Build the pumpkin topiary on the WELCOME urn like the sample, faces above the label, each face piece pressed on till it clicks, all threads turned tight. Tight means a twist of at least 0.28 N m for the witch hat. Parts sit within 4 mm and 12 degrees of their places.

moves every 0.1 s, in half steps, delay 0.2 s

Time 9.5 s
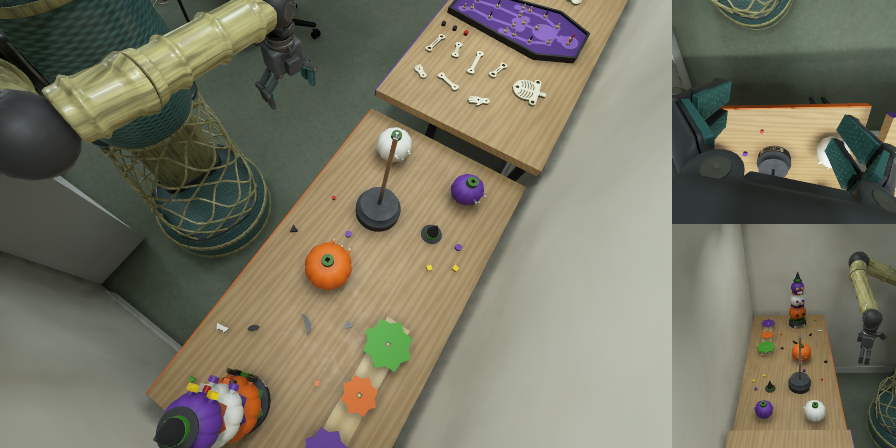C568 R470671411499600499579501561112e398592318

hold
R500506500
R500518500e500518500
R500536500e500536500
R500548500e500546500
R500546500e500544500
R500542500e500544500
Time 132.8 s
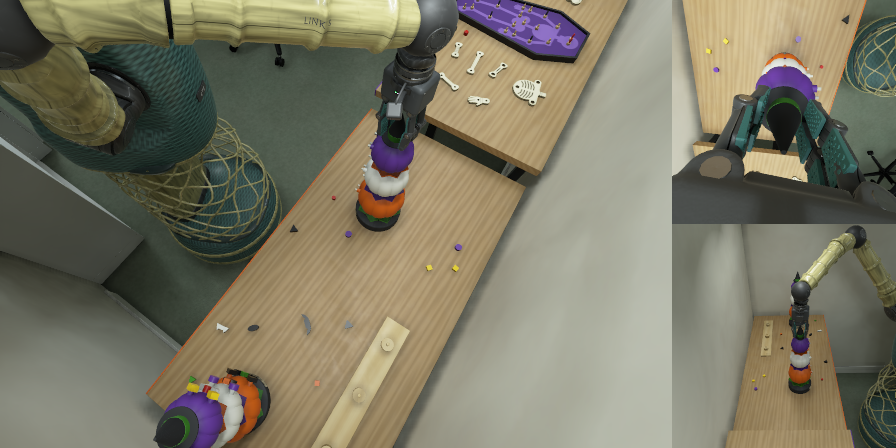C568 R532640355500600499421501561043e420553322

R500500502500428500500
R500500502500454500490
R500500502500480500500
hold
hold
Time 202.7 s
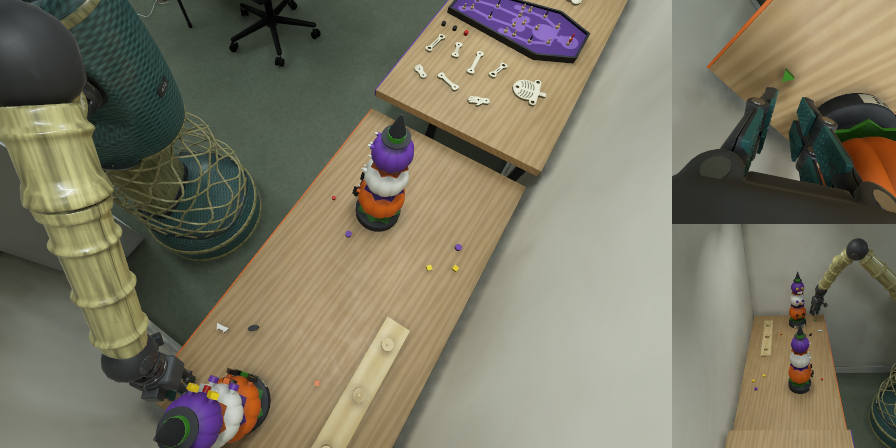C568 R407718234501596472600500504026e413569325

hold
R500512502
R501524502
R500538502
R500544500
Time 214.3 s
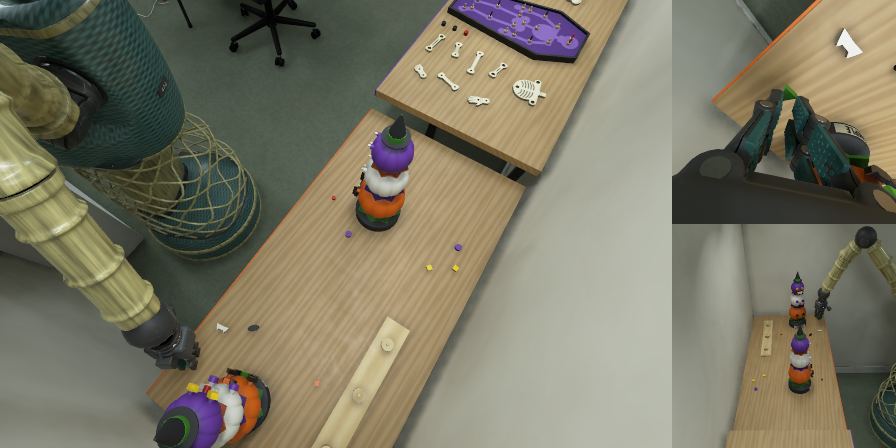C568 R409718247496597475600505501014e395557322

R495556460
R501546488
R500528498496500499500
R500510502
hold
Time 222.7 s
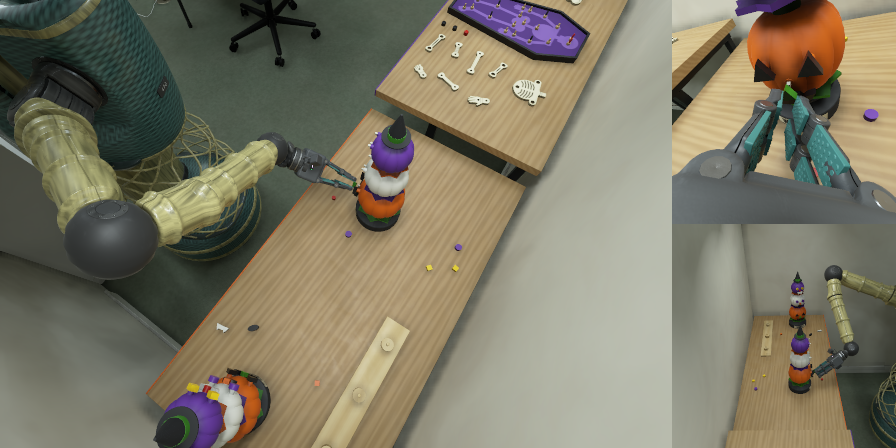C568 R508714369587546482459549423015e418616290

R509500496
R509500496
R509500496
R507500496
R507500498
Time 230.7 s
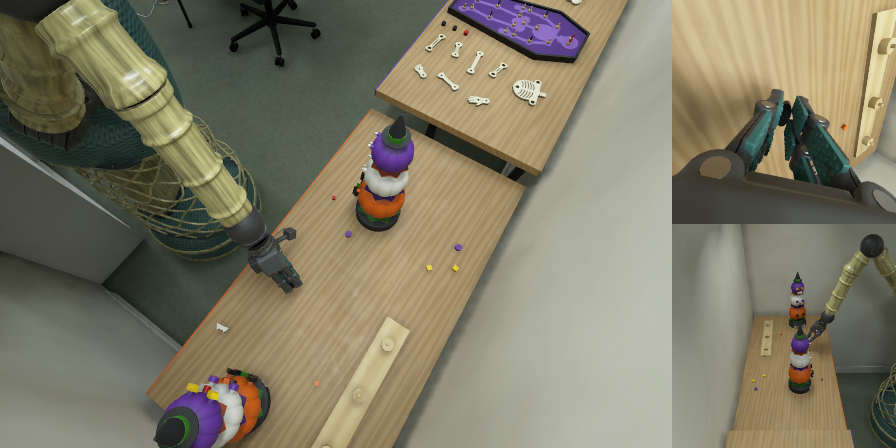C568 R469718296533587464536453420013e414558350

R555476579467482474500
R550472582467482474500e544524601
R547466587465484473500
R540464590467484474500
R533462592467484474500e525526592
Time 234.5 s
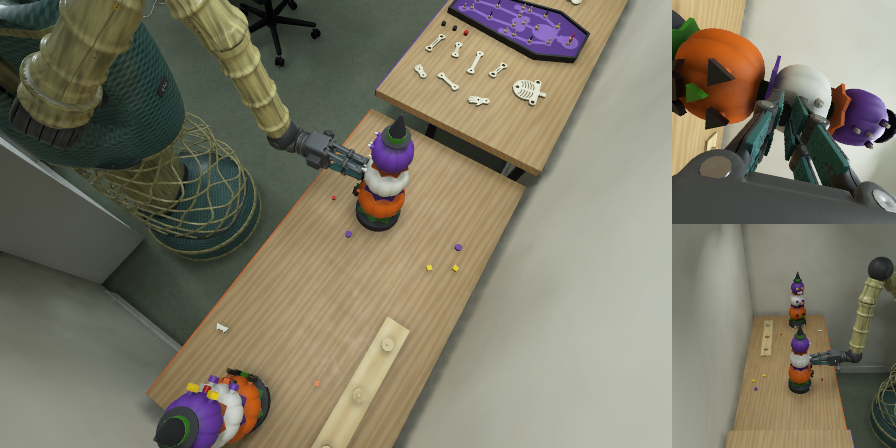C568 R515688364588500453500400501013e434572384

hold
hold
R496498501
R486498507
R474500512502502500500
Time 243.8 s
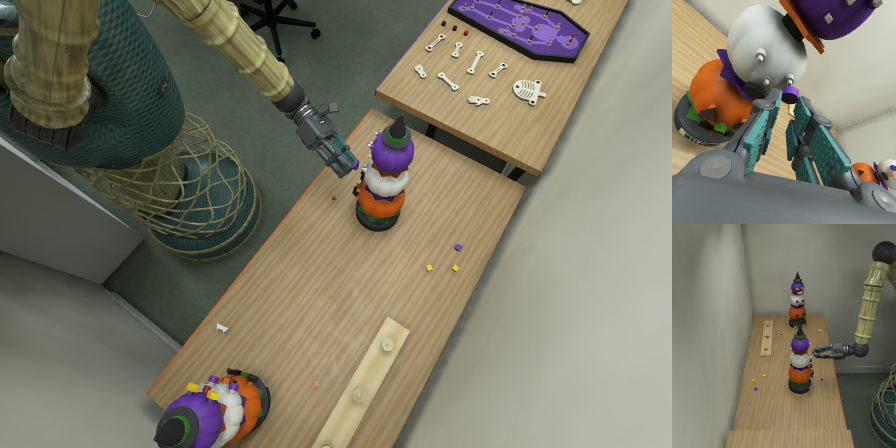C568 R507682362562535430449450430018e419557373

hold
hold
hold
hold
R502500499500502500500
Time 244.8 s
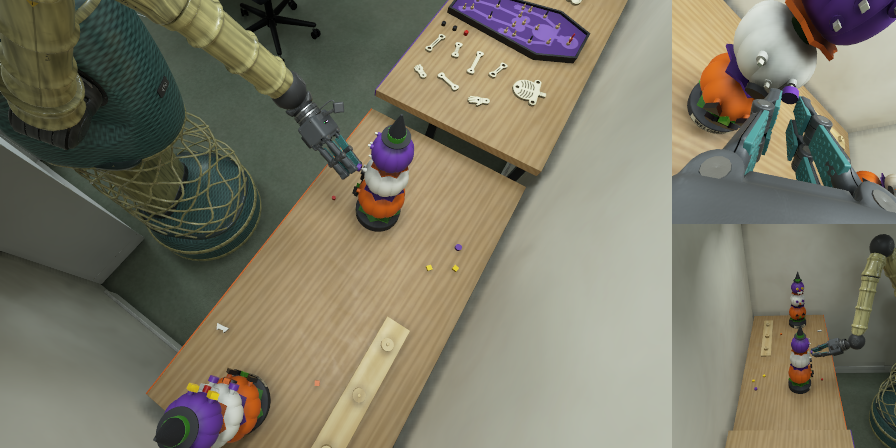C568 R508681360562546436459450424018e414554365

R507500496
R507500496
hold
R500500500
hold
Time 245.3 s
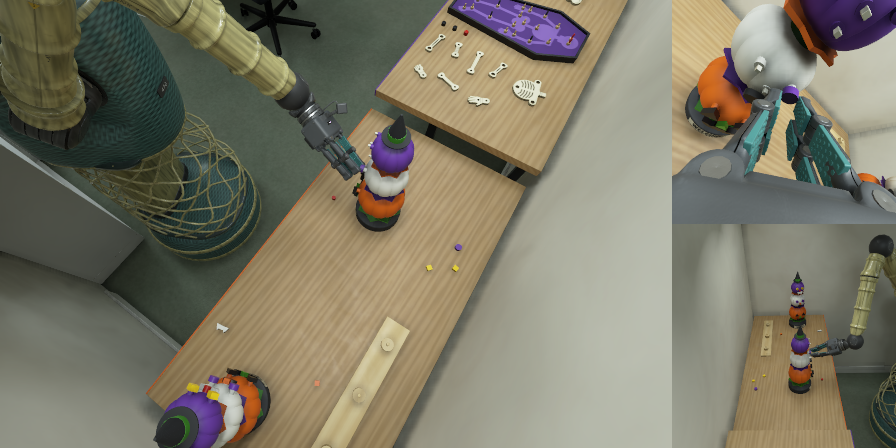C568 R510681360562546436459450424018e415555364

hold
hold
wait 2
R500500500500500500510
R500500500500500500505
hold
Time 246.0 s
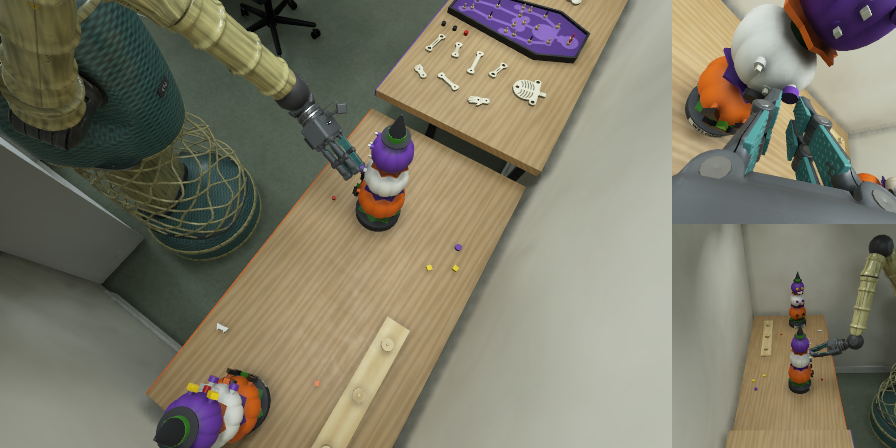C568 R510681360562546436459450424018e415555364

R493500504
R481500510
R460492521504504501500
R442484529508510500500
R443462523516518500500
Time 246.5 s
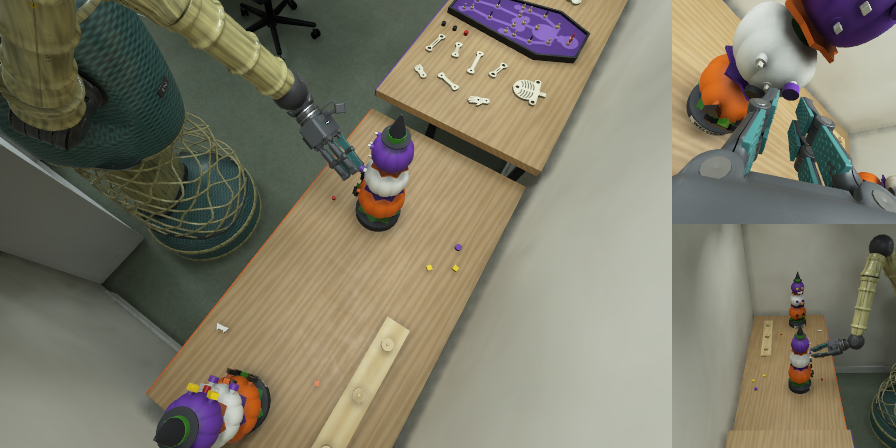C568 R509681360562546436459450424023e414554364

R461438509525530500500
R481424493531538501500
R495420485532540504500
R508420477531542507500
R513422470533542510500
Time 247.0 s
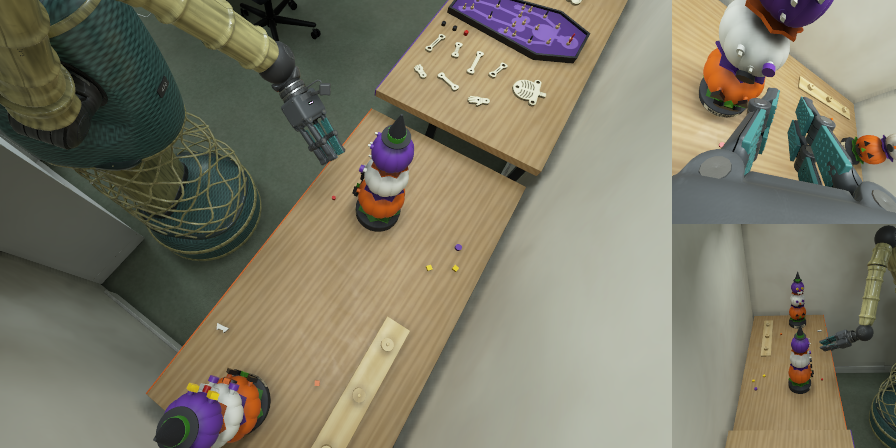C568 R496669364548557434443463426023e401546359

R521428466533544510500
R524432460533544510508
R531438456533544508500
R537446449534546506500
R542458444534546502500
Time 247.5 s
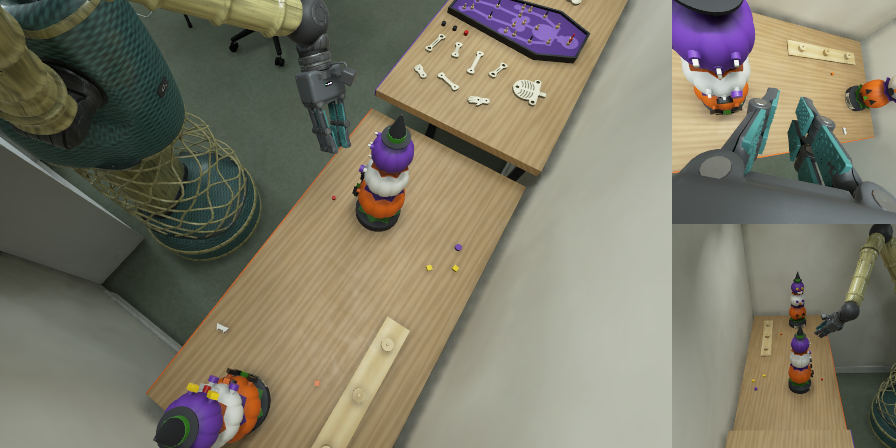C568 R499651357521577440421477443023e394547343

R547472439533546498500
R553490441533544491500
R559506442533544490500
R563520445534546486500
R567532450533544483500
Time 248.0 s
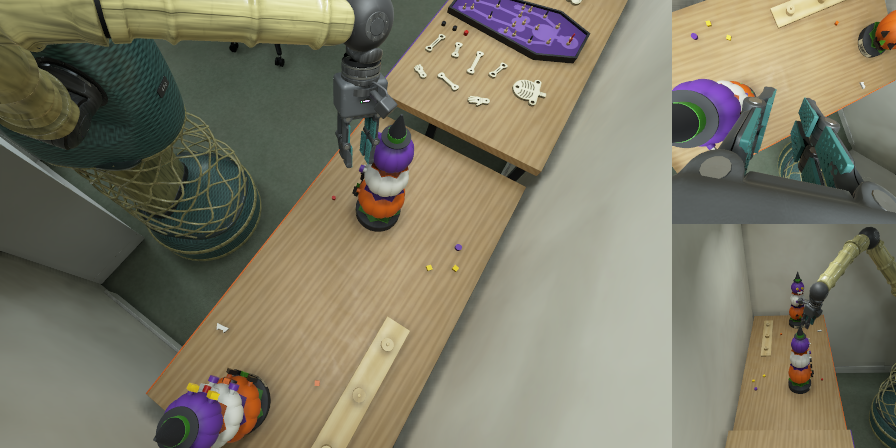C568 R512640341498595468403491479031e400557329

R569540459531542481500
R572548466529542480500
R576558475529542480500
R579566480527540480500
R582572485527538482500e539570466
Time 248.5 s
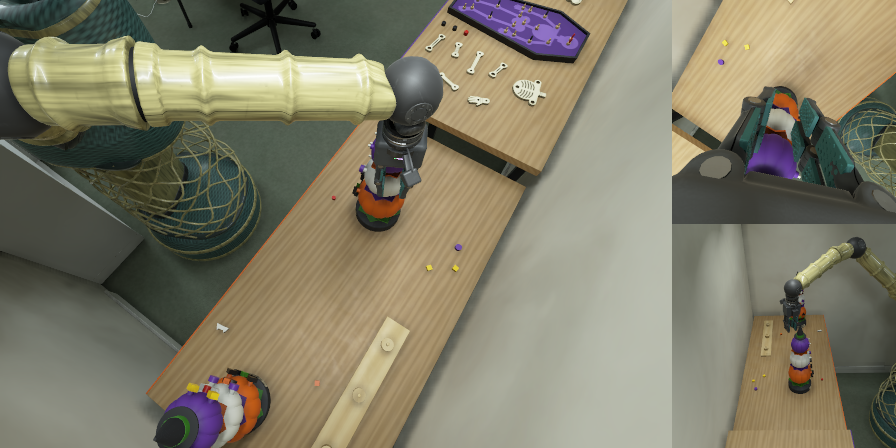C568 R530649328505600498402505520031e409571316

R584576491527536484500e542584463
R586582494525534483500e543592465
R585586498522530485500e546596472
R584588502520526486500e552592488
R585590506519524488500
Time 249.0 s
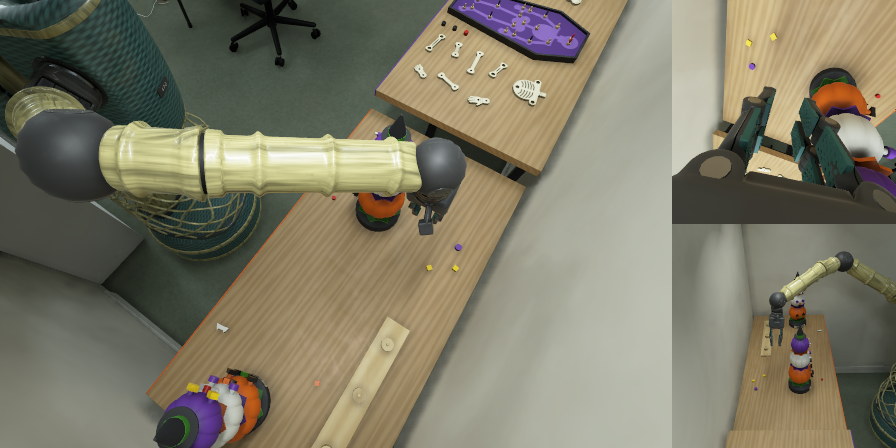C568 R552669324523596518417510555031e421592308

R584594510517522490500
R584596510516520492500
R580600511514516493500
R575602512512514495500
R567598514508512494500e552606541
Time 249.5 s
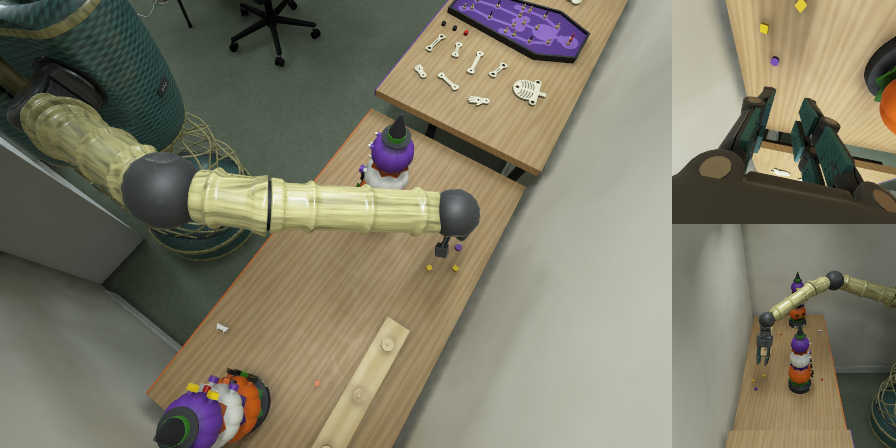C568 R575693324535589528432504573031e436618310

R553592513505508495500e538612532
R533572510505506497500e521596517
R517550506503504497500e507558506
R507522506501502496500e499524498
Re497508495
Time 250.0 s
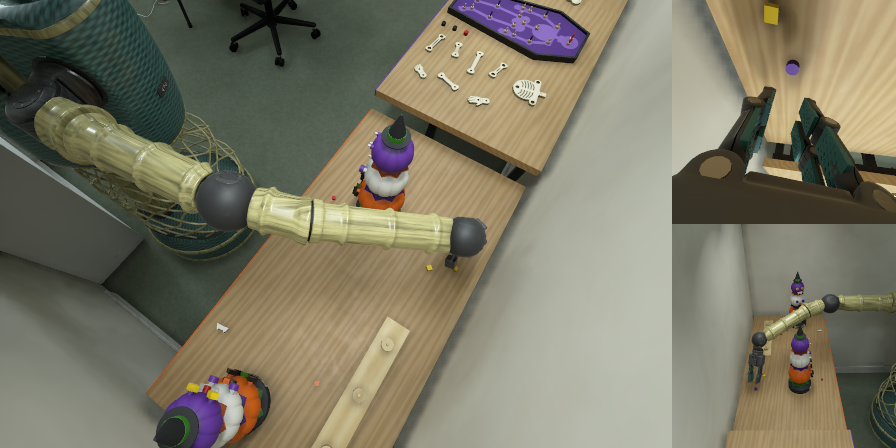C568 R589716326540586531439500579031e449646320

R499500504
hold
hold
hold
hold
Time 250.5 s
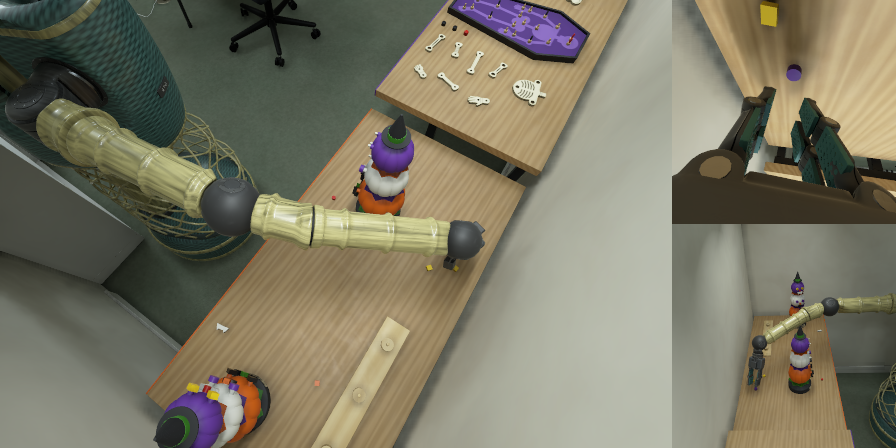C568 R591721326542585531440500580031e449650319

R501498504
hold
hold
hold
R498510500
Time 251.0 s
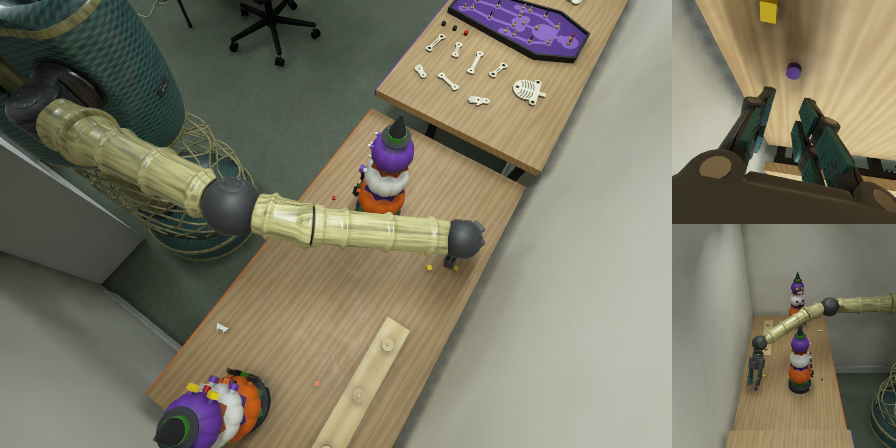C568 R591721327542585531440500580031e449650319

R498524500
R500538502
R501542502
R500534500
R500518500
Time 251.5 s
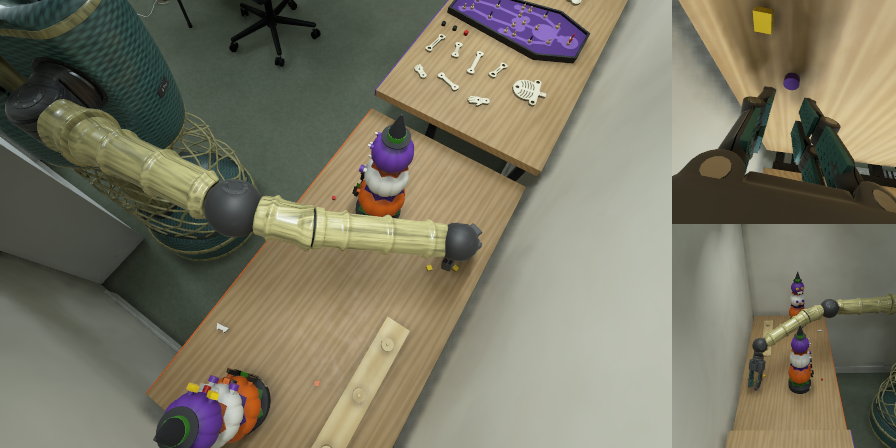C568 R591727327542585532440500580031e449652320

R500504500
hold
R500500500500500500479
hold
hold
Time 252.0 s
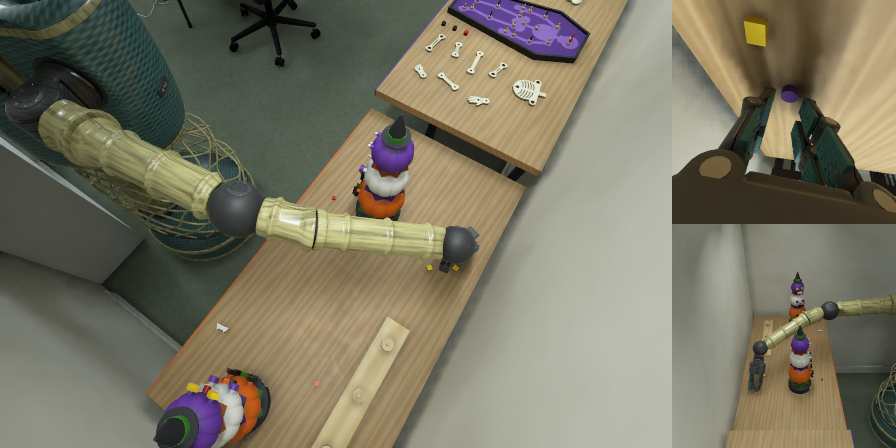C568 R591731327542585532440500580031e450656321

R498498501
hold
hold
hold
R501486502
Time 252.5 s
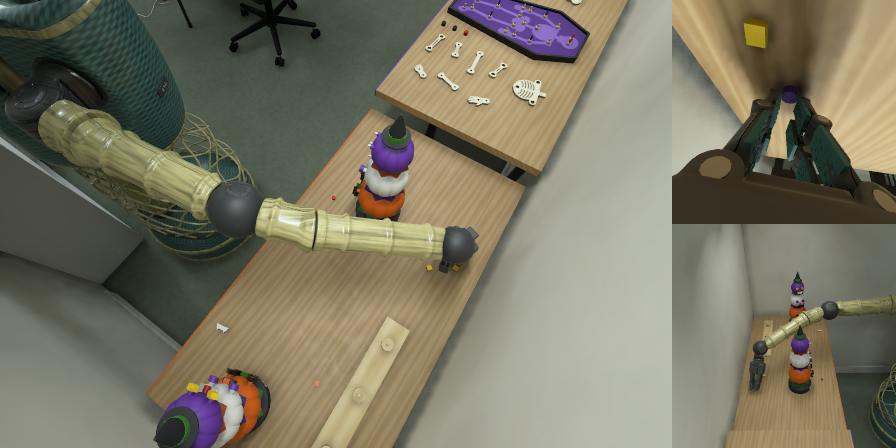C568 R591731326542585532440500580018e450656320

R496468501
R476446498499496504500
R450432494496490507500
R420438489493486511500
R396452487492482515500
R382466486491478519500
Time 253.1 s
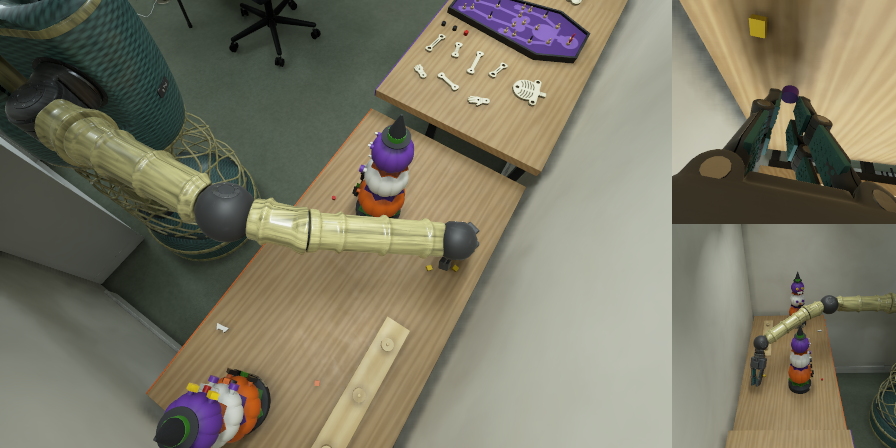C568 R586721326539586531438500578018e445646314

R378474487489476522500
R374480486486474523500
R376482487482472522500
R375484489478470523500
R377486491476470523500e455436481
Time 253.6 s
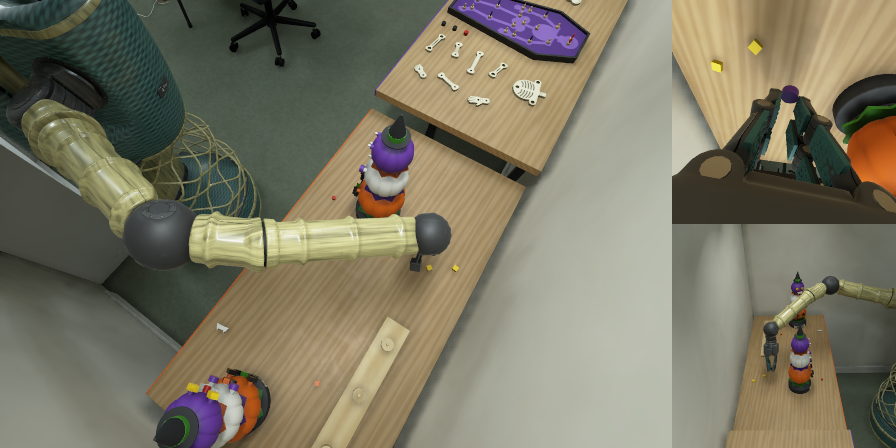C568 R556712322520594528424496565018e428628296

R381488492472468522500e458436488
R381488492468466521500
R386488495466464521500
R393486499464464520500
R400486505460462519500
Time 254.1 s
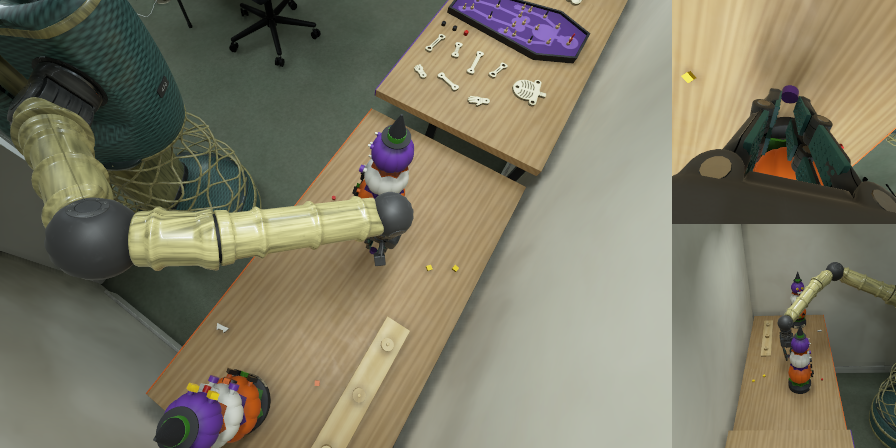C568 R523708320497600507410494543018e414611289

R405484510459460517500
R418482517459458517500
R428482524459456515500
R443482534457456514500e515444557
R453480540455456514500e526446570
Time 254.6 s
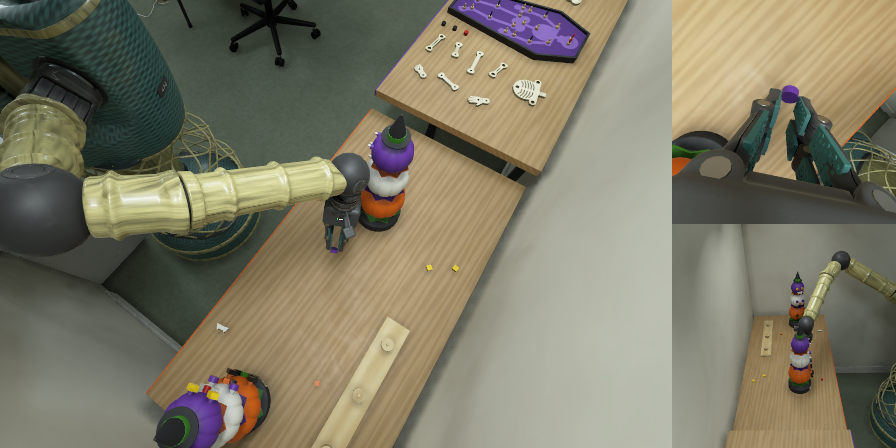C568 R499705321487596474402491514018e408594294

R469478550456456512500e537448585
R480476557456456510500
R491476564457456508500
R502476568457458506500
R509476574456458502500
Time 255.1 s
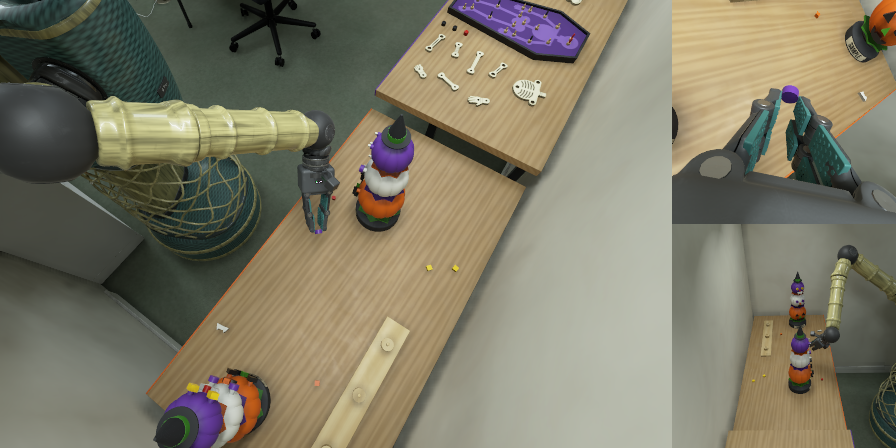C568 R486699333498573432406476477018e415580313

R516474578457460498500
R523472584460460495500
R532472588461460491500
R544470591464462487500
R553470589468466486500
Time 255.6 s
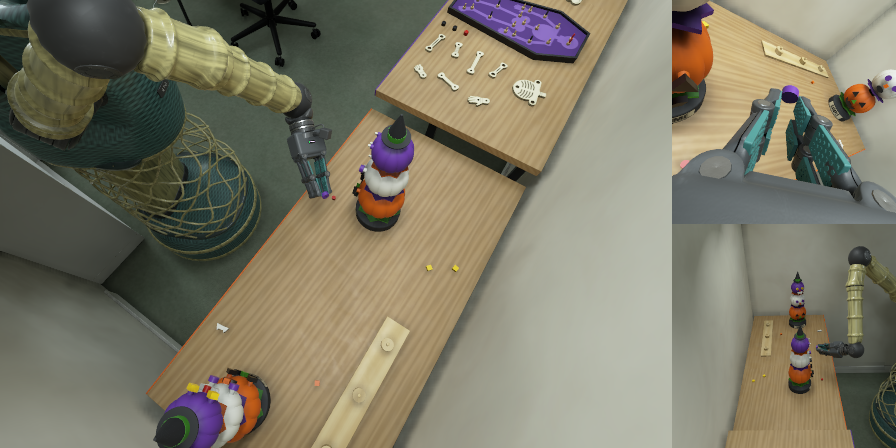C568 R489693351525545414418462457018e427571346

R563474573477472486500
R568480549484478488500
R555488519492488492500
R535494500495494497500
R517498496498496500500
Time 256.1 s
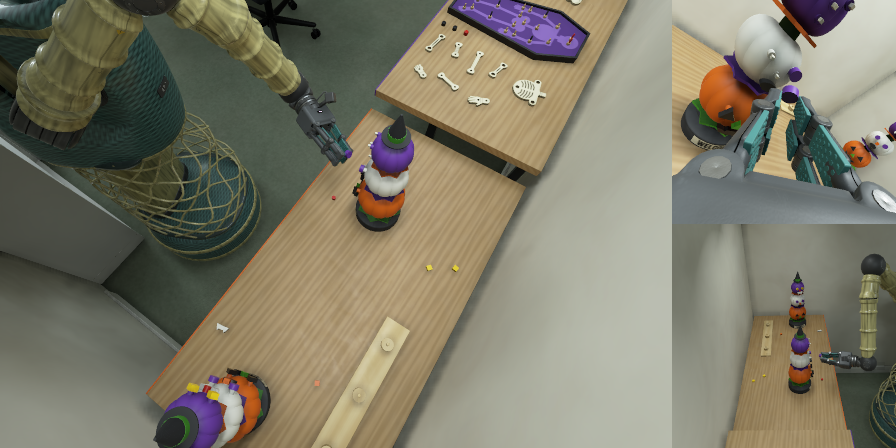C568 R505685373556515418429457444018e434572373

hold
hold
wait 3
R500502498
hold
R500500498
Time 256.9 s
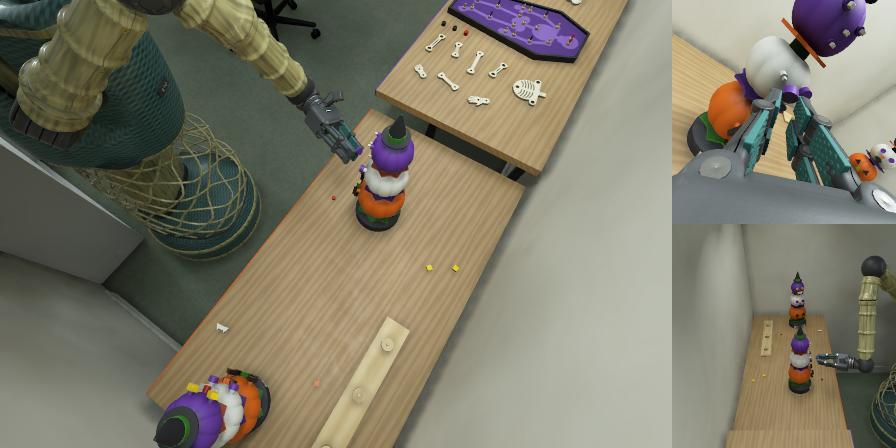C568 R510684374558512420431456443018e435573374

hold
hold
R500498498501498506500
R501496496502494517500
R504492493503490530500
